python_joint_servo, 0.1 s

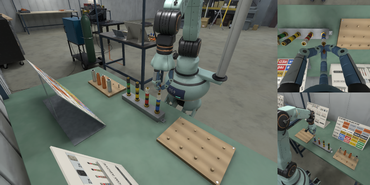R joints -15 7 108 -3 56 -44, 402 107 182, 0 0 -100, 49 87 0, 3, tips 0 -9 146, 9 5 146, -8 5 146. Torso joints 251. Base. Camera 833 404 496, -59 -58 -56, -71 70 2
arm.servo_j([-0.262, 0.119, 1.891, -0.048, 0.976, -0.774])
arm.gripper.move(0.003)
arm.move_thumb(0.000, -0.009, 0.146)
arm.move_index(0.009, 0.005, 0.146)
arm.move_middle(-0.008, 0.005, 0.146)
torso.move(0.251)
base.move(0.000, 0.000, 0.000)

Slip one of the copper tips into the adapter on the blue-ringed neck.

arm.servo_j([-0.262, 0.125, 1.898, -0.048, 0.963, -0.774])
arm.gripper.move(0.000)
arm.move_thumb(0.000, -0.001, 0.142)
arm.move_index(-0.002, -0.002, 0.140)
arm.move_middle(0.003, -0.001, 0.140)
